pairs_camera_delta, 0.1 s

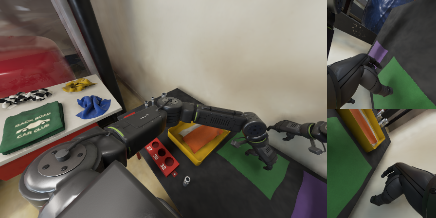R 575 128 556, 28 54 80, -59 -56 58, 38, tips 12 5 104, 12 75 105, 5 36 62, -8 34 56, -18 32 50. L 393 219 462, 22 59 77, -59 -55 59, 39, tips 13 -4 105, 12 -74 106, 6 -37 62, -8 -34 56, -18 -33 50. Base. Head 36 44. Camera 600, 0 -72 -69

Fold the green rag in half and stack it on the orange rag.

R: position x=+0 y=+12 z=+11 grip=-1 thumb thumb_x=+0 thumb_y=+1 thumb_z=+0 index index_x=+0 index_y=+0 index_z=+0 middle middle_x=+0 middle_y=+0 middle_z=+0 ring ring_x=+0 ring_y=+0 ring_z=+0 little little_x=+0 little_y=+0 little_z=+0 | L: position x=-1 y=+13 z=+13 grip=+1 thumb thumb_x=+0 thumb_y=+0 thumb_z=+0 index index_x=+0 index_y=+0 index_z=+0 middle middle_x=+0 middle_y=+0 middle_z=-1 little little_x=+0 little_y=+0 little_z=-1 | base forward=+0 left=+0 turn_left=+0.0
